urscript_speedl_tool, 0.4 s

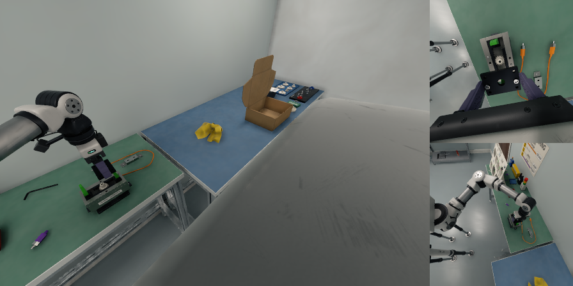R -371 399 358, 0 100 0, -72 0 69, 74. Base. Camera 540, 0 64 77, 100 0 0

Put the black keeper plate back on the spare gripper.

speedl(in_tool([0.053, 0.006, 0.074, 0.01, 0.00, -0.04]), a=5)
rq_move(107)
set_base([0.000, 0.000, 0.000])
